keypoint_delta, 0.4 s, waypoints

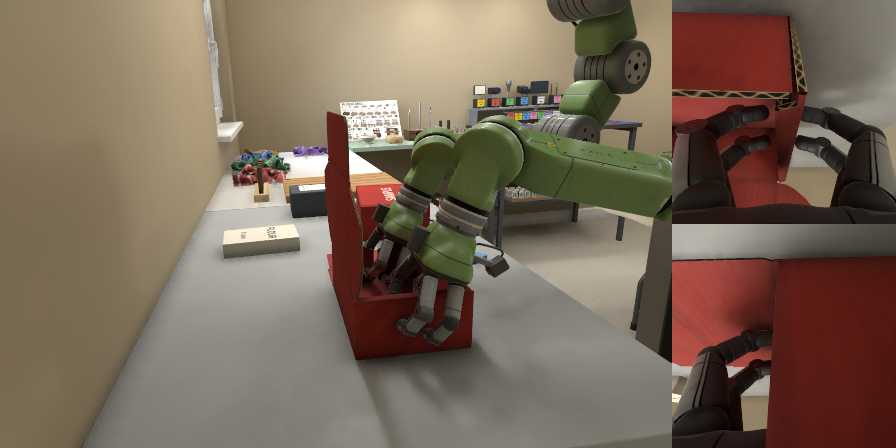R 54 337 788, -45 89 -6, 13 0 -99, 0, tips 19 -9 129, 18 5 129, -18 6 130, -18 -8 130. L 82 309 550, -42 91 -6, 13 -1 -99, 28, tips 18 21 130, 18 -22 129, -18 -22 130, -18 20 130. Base. Camera 346, -1 28 96, 100 4 0

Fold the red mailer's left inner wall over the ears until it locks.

R502511502498498502499498493t499512492i500482488m500481485r500520485 L499503500500499495499499504t500501501i500500502m500500501r500501501 B500500500
